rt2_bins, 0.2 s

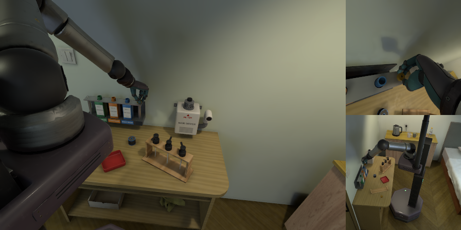R 601 99 202, 7 -3 -100, 92 -38 7, 5, tips 1 37 121, 28 55 125, 8 59 125, -10 43 56, -22 42 51. Base. Camera -127 -327 676, 79 25 -55, 35 -93 8

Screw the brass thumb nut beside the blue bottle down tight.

0 128 128 128 128 128 128 255 126 112 137 130 139 132 129 139 133 128 127 130 128 127 129 128 128 128
